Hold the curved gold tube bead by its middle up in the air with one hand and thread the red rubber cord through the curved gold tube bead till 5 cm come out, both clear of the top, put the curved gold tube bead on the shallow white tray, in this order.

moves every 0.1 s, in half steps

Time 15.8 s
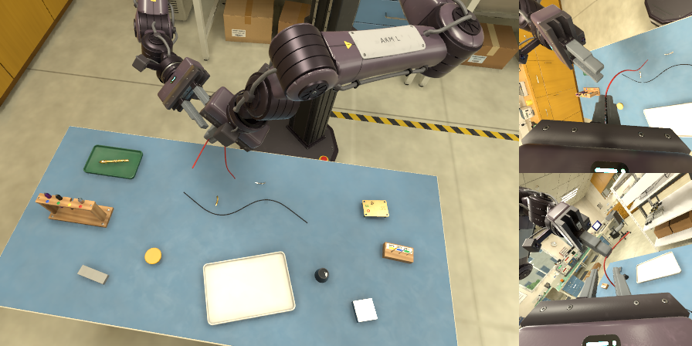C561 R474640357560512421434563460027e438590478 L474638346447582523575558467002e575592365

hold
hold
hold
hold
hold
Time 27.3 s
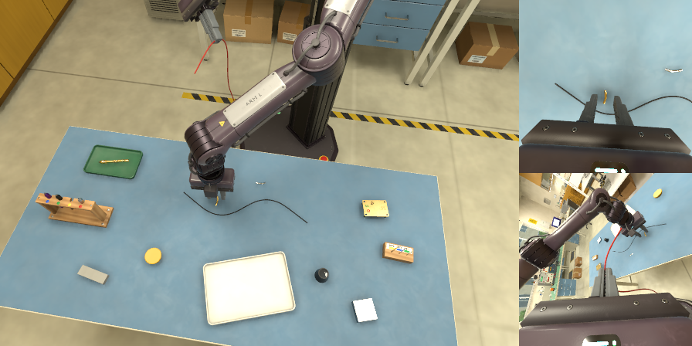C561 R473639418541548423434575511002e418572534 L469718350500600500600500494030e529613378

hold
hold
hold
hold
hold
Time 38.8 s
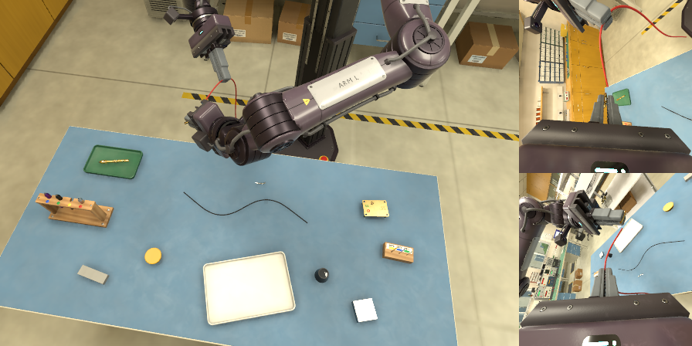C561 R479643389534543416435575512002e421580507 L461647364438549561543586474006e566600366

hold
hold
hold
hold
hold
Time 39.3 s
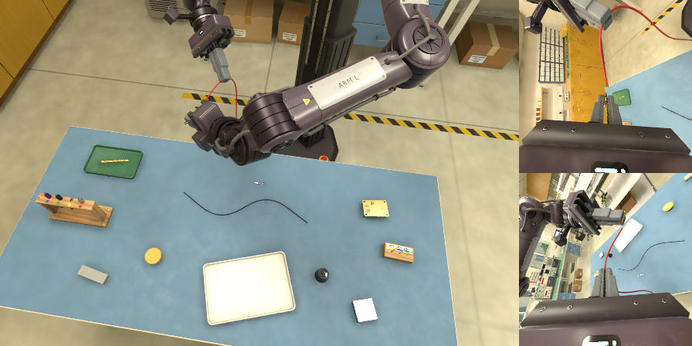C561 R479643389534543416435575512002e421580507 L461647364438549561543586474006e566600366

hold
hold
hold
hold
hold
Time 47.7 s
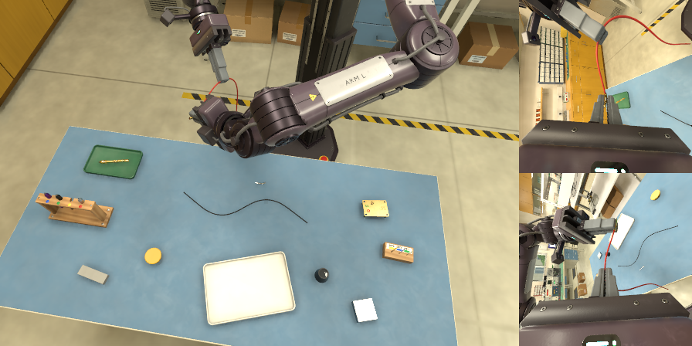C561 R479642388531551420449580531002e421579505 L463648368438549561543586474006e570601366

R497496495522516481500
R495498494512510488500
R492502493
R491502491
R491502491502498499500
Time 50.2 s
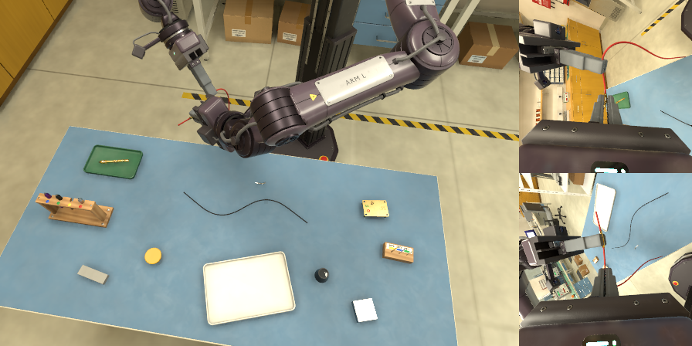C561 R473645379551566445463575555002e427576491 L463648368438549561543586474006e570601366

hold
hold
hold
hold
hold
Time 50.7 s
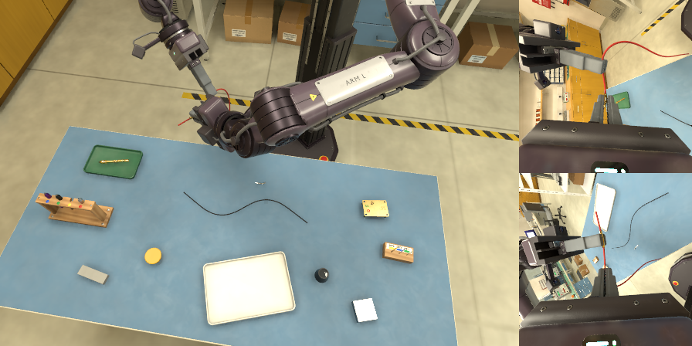C561 R473645379551566445463575555002e427576491 L463648368438549561543586474006e570601366

hold
hold
hold
hold
hold
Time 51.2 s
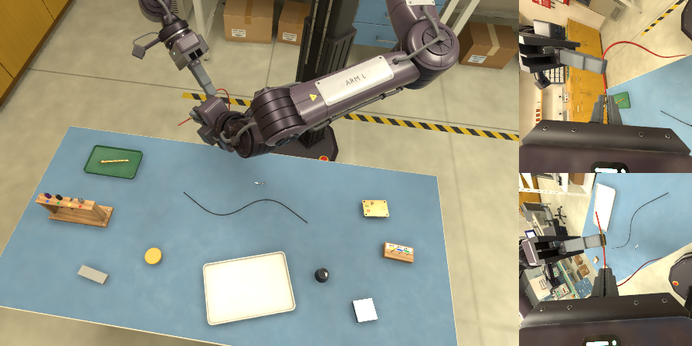C561 R473645379551566445463575555002e427576491 L463648368438549561543586474006e570601366

hold
hold
hold
hold
R489502492
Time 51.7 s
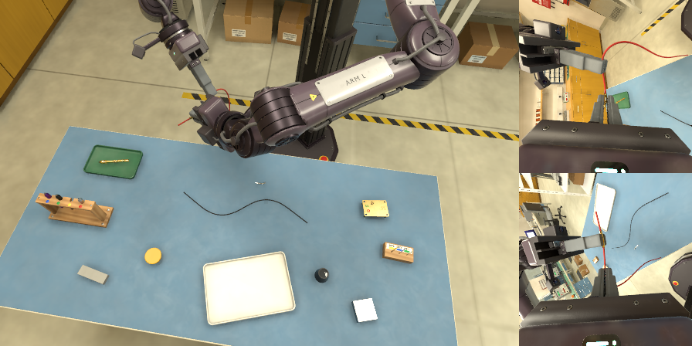C561 R473645379551566445463575555002e427576491 L463648368438549561543586474006e570601366

R479506479502500499500
R480506476
R486506480
R491504491
R495500498498500501500
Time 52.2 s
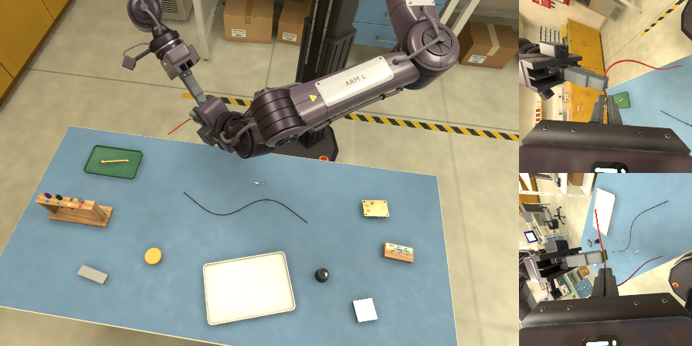C561 R468647373551567446463574556002e430577486 L463648368438549561543586474006e570601366

R499498503
hold
hold
hold
hold
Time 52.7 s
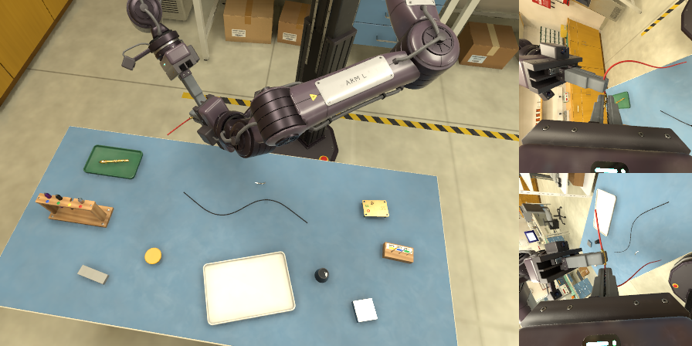C561 R468647373551566445463574555002e430577486 L463648368438549561543586474006e571601366

hold
hold
hold
hold
hold
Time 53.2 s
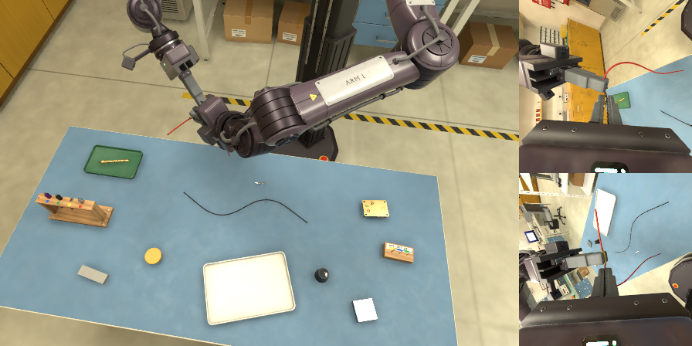C561 R468647373551566445463574555002e430577486 L463648368438549561543586474006e571601366

hold
hold
hold
hold
hold
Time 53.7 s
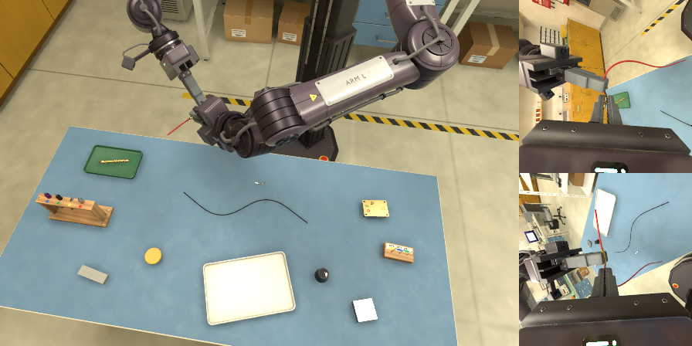C561 R468647373551566445463574555002e430577486 L463648368438549561543586474006e571601366

hold
hold
hold
hold
hold
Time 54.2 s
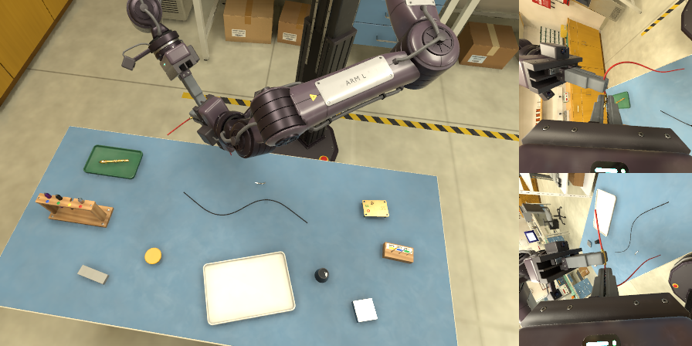C561 R468647373551566445463574555002e430577486 L463648368438549561543586474006e571601366

hold
hold
hold
hold
hold
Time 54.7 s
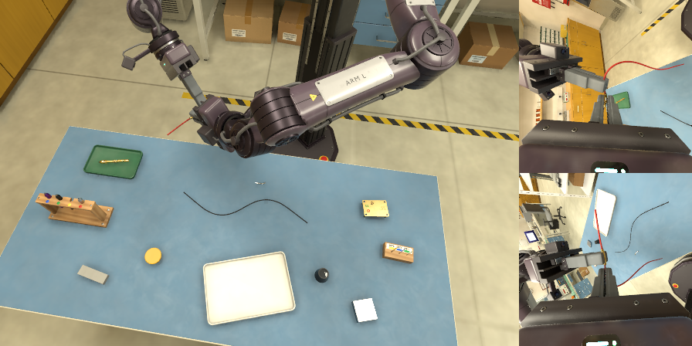C561 R468647373551566445463574555002e430577486 L463648368438549561543586474006e571601366

hold
hold
hold
hold
hold
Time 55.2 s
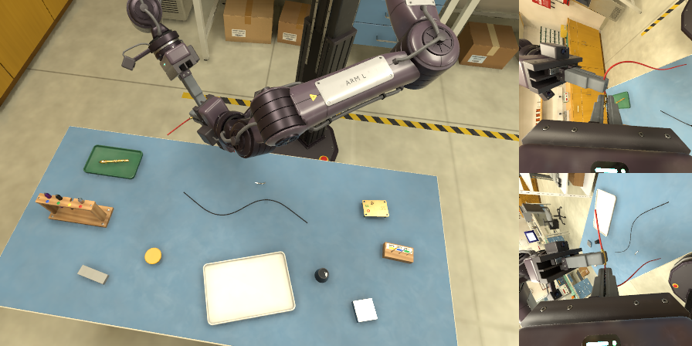C561 R468647373551566445463574555002e430577486 L463648368438549561543586474006e571601366

hold
hold
hold
hold
hold
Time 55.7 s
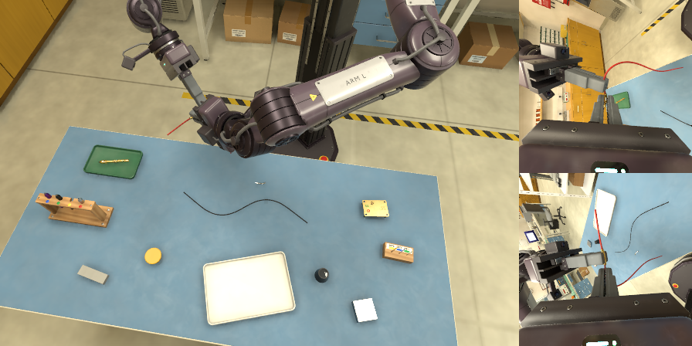C561 R468647373551566445463574555002e430577486 L463648368438549561543586474006e571601366

hold
hold
hold
hold
hold
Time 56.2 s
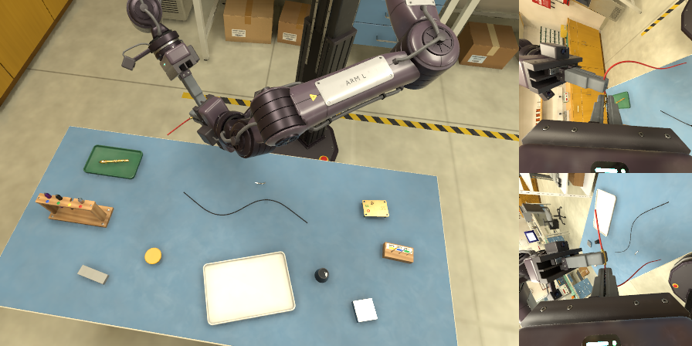C561 R468647373551566445463574555002e430577486 L463648368438549561543586474006e571601366

hold
hold
hold
hold
hold
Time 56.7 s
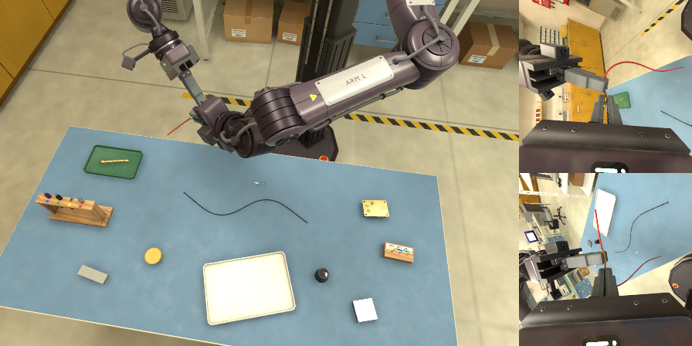C561 R468647373551566445463574555002e430577486 L463648368438549561543586474006e571601366

hold
hold
hold
hold
hold
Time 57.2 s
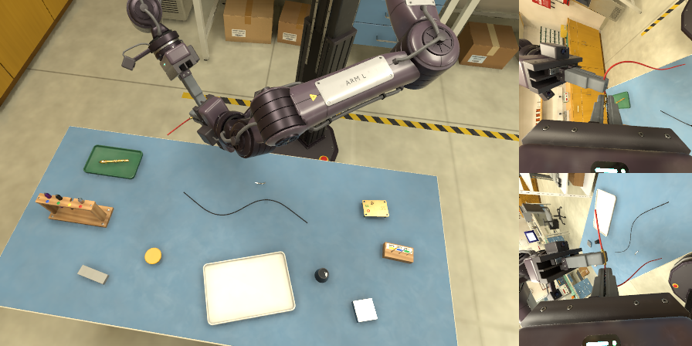C561 R468647373551566445463574555002e430577486 L463648368438549561543586474006e571601366

hold
hold
hold
hold
hold
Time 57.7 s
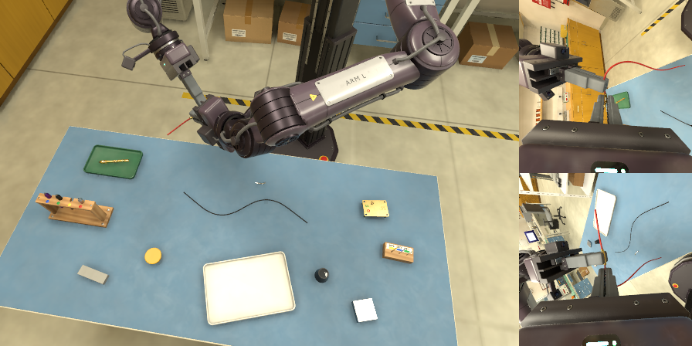C561 R468647373551566445463574555002e430577486 L463648368438549561543586474006e571601366

hold
hold
hold
hold
hold
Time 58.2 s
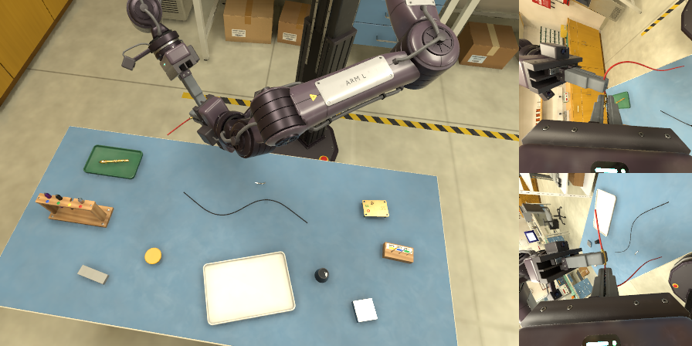C561 R468647373551566445463574555002e430577486 L463648368438549561543586474006e571601366

hold
hold
hold
hold
hold
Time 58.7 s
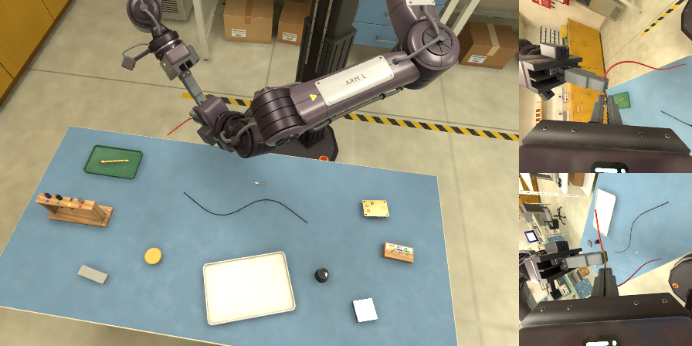C561 R468647373551566445463574555002e430577486 L463648368438549561543586474006e571601366

hold
hold
hold
hold
hold
hold
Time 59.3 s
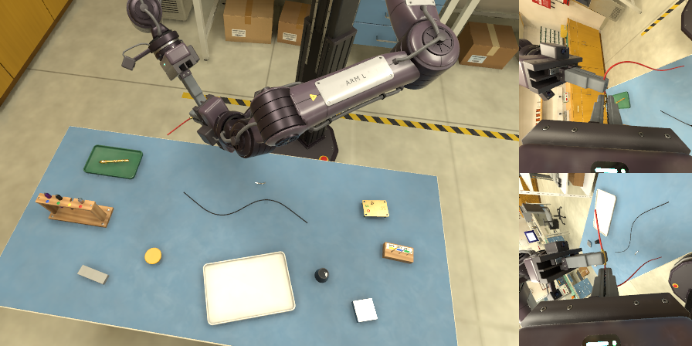C561 R468647373551566445463574555002e430577486 L463648368438549561543586474006e571601366

hold
hold
hold
hold
hold
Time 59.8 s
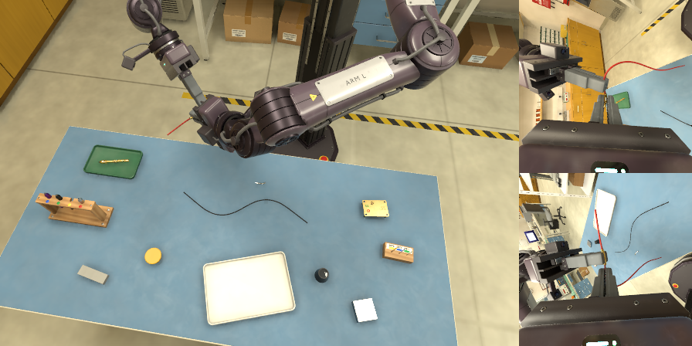C561 R468647373551566445463574555002e430577486 L463648368438549561543586474006e571601366

hold
hold
hold
hold
hold
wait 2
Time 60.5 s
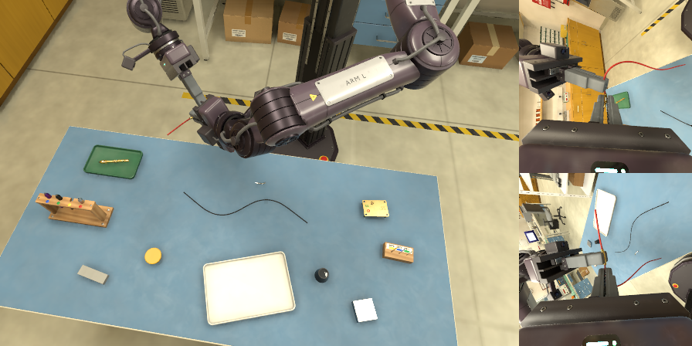C561 R468647373551566445463574555002e430577486 L463648368438549561543586474006e571601366

hold
hold
hold
hold
hold
hold
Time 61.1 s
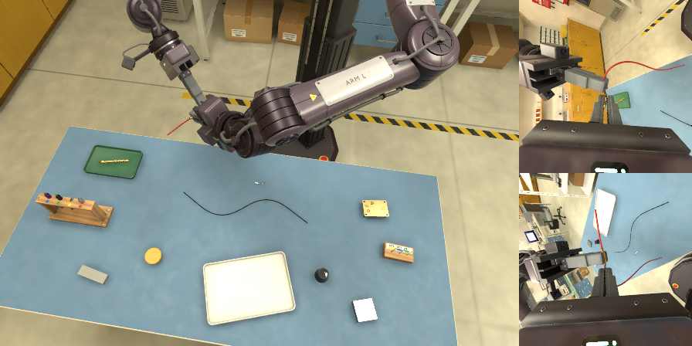C561 R468647373551566445463574555002e430577486 L463648368438549561543586474006e571601366

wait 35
R500500504 L502500504
R499514503 L501514502
R500530500 L498530501
R499550498 L497550499
R496562495 L496564497
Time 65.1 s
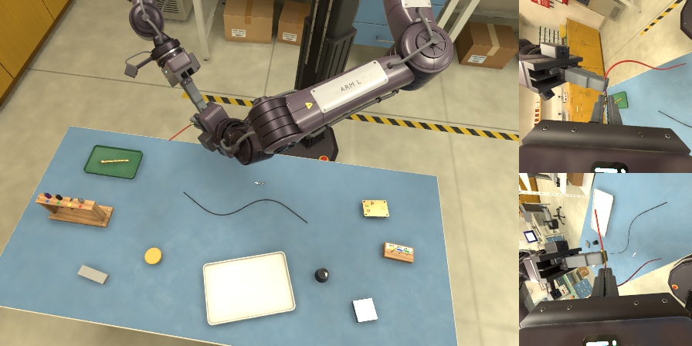C561 R468653372551566446463574556002e431581485 L462655368438549562543586474006e568603367

R497570495 L498570496e468514502
R496570497 L498570496
R498568496 L498568496
R496568497 L497568499
R496562497 L496562497
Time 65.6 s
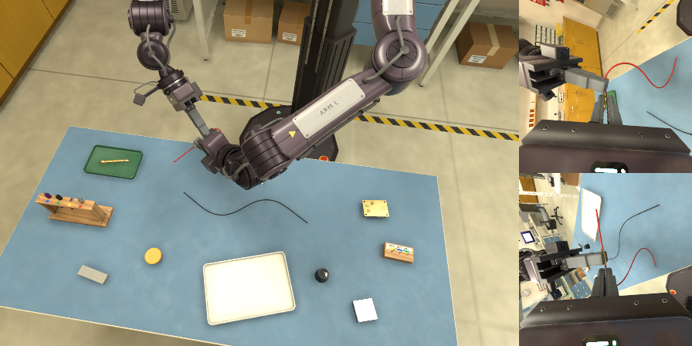C561 R467673370551566446463574555002e437593480 L461675366438549562543587474006e560608368

R497554499 L498554496
R500542500 L499540498
R500526500500500500540 L499526503
R501510502500500500540 L502512504
R501502506500500500540
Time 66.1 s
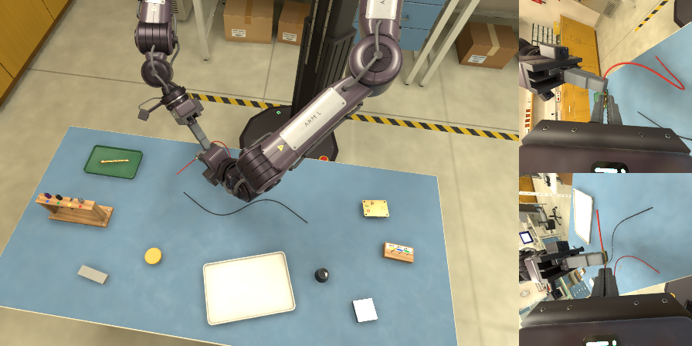C561 R466683369552566446463574555002e442600476 L461685364438549561543586474006e553611370

R501498506500500500540
R500498504500500500537 L501496506
hold
hold
hold
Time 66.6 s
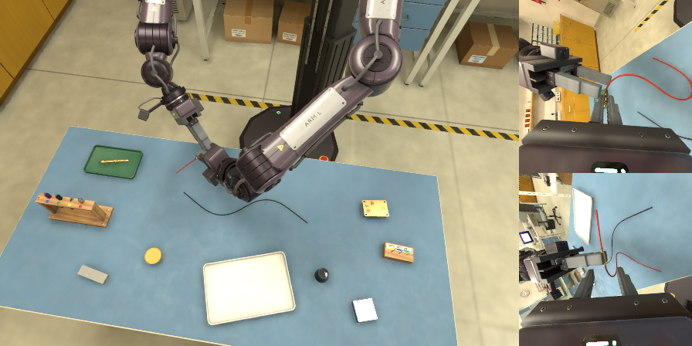C561 R466684369552566446463574555042e442600476 L461685364438549561543586474006e553611370

hold
hold
R499494507
R488482517
R478470528 L503498501497500499500
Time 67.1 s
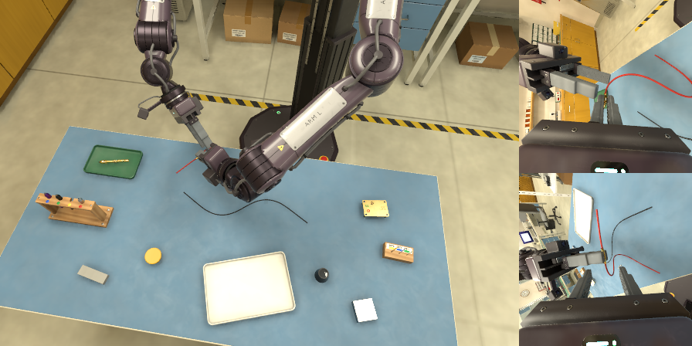C561 R465682370552566446463574555050e440599478 L461685364438549561543586474006e553611370

R478472528 L512504483488496493500
R485480520 L525510459476492487500
R486482518e491484509 L543518428470490483500
R482478522 L555522407464488480500
R479478526 L557524397461488479500
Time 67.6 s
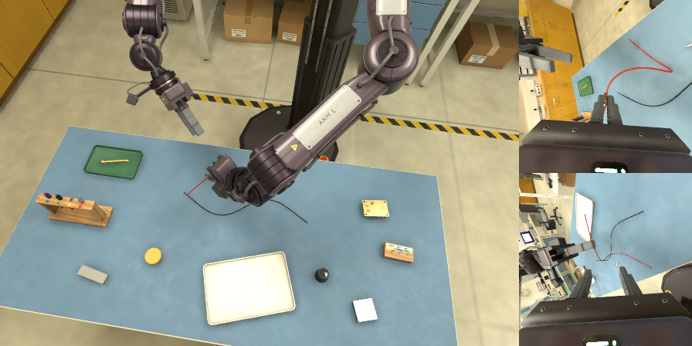C561 R460676376552566446463574555050e434593484 L469689349442569544555573460006e559607368

R477476526 L557526397461488479500
R475476527 L557530397461486479500
R477476526 L557534402461486479500
R479478526499502498500 L557536402461488479500
R478478524 L557540402461488479500e478500500
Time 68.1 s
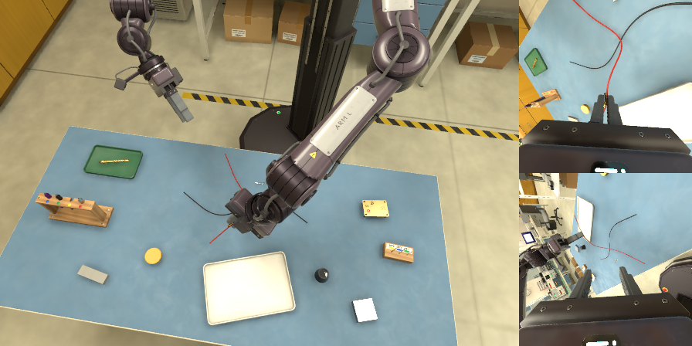C561 R453670382551566445463575556050e428589491 L485699320455589509573543446006e561604367

R477478526 L555548405462488480500e469508504
R479476526 L550554410462488480500
R480478523 L544562426461486479500
R482480522 L535564443461486479500
R486486518 L525554464464488480500
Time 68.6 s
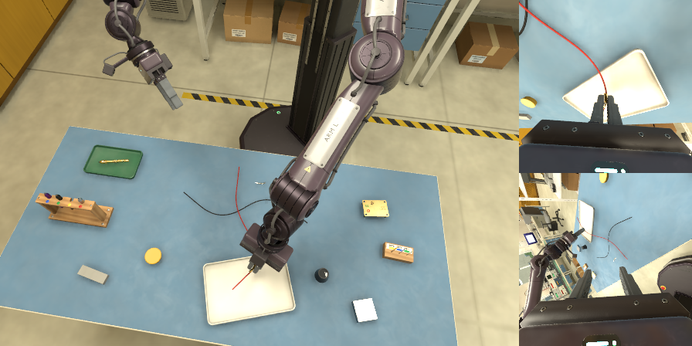C561 R447665388551566445464575556050e425584497 L497714296474592472584508446006e552610370

R491490513 L514538482470492483500
R497494508 L507518497482494491500
L503504505
L501496506498500501500
hold
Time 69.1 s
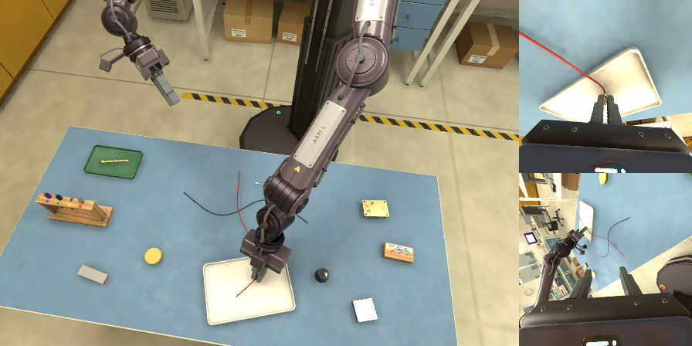C561 R446664389552566445464575556050e424584498 L499720293482589458586494450006e550614372

hold
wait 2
R500498504
L501494506
R500498504
L503494505
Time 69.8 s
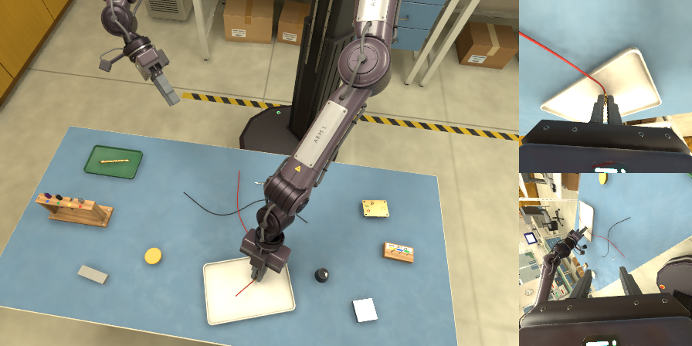C561 R446664389552566445464575556050e424584498 L499720293482589458586494450006e550614372

hold
hold
hold
L501498506
L501504506
L503506505
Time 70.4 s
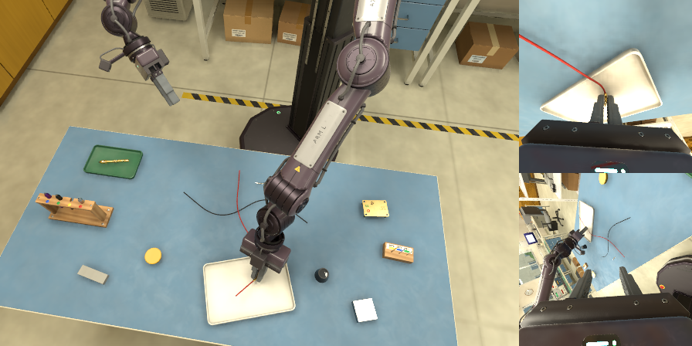C561 R446664389552566445464575556050e424584498 L499721294482589458586494450006e550614372

L503506505
L501508506
L503494505
hold
L502494504
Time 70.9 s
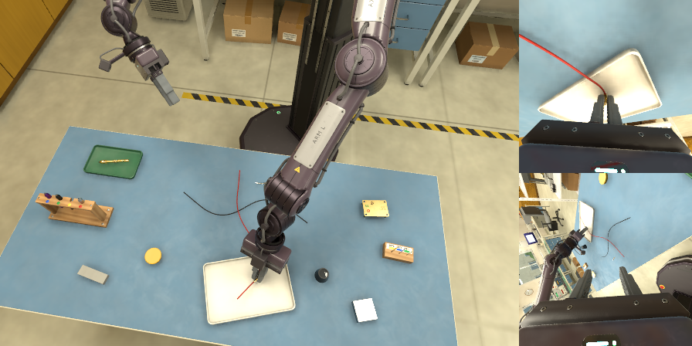C561 R446664389552566445464575556050e424584498 L499721293482589458586494450006e549615372

hold
hold
hold
hold
hold
hold
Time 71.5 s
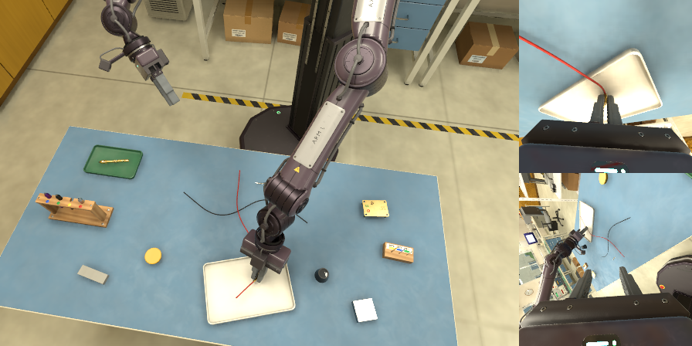C561 R446664389552566445464575556050e424584498 L499721293482589458586494450006e549615372

L501494506500500500510
L501494506500500500509
hold
hold
hold
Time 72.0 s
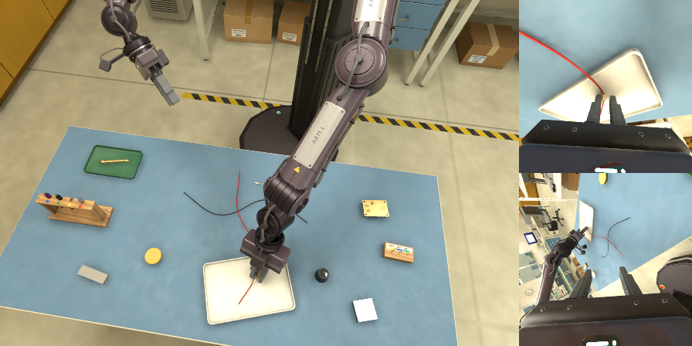C561 R446664389552566445464575556050e424584498 L499721294482589458586494450015e549615372

hold
L503492505
L503476505
L503454505
L505430511
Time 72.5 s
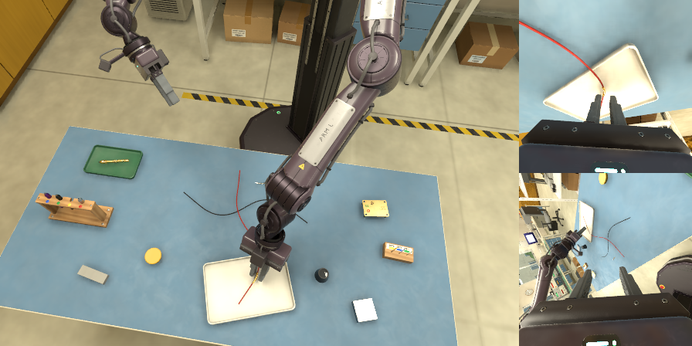C561 R446664389552566445464575556050e424584498 L499715294482589458586494450015e554612370

L508416516
L509416518
L507426519
L504442513
L502462510
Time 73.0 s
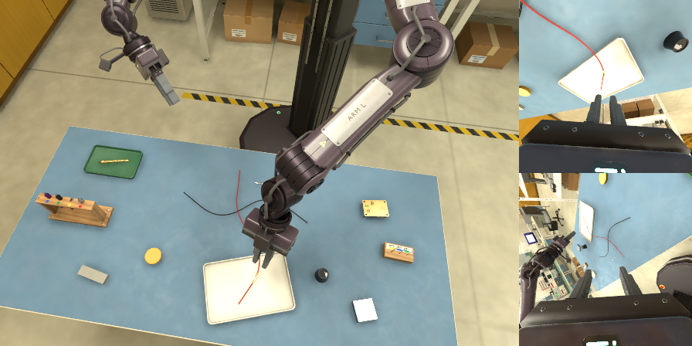C561 R446664389552566445464575556050e424584498 L501696298482589458586494450015e569601366

L502480508
hold
hold
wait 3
L499498503
L500500500
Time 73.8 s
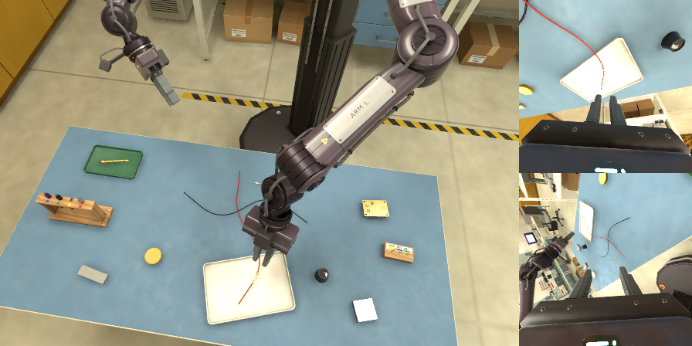C561 R446664389552566445464575556050e424584498 L501695298482589458586494450015e570600366

L501498502
hold
hold
hold
hold
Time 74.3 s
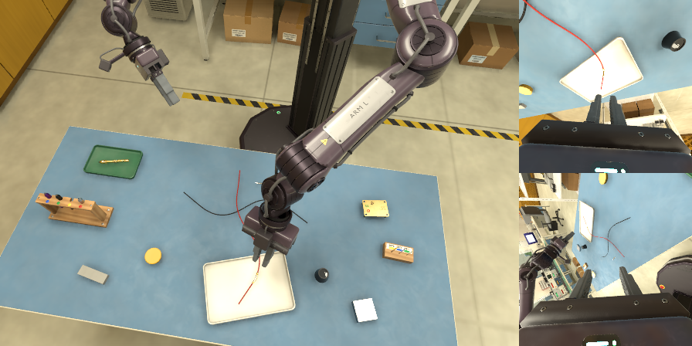C561 R446664389552566445464575556050e424584498 L501695298482589458586494450015e570600366

hold
hold
hold
hold
hold
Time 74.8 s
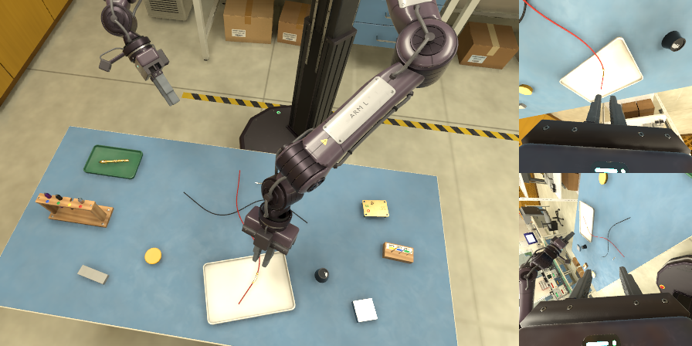C561 R446664389552566445464575556050e424584498 L501695298482589458586494450015e570600366

done
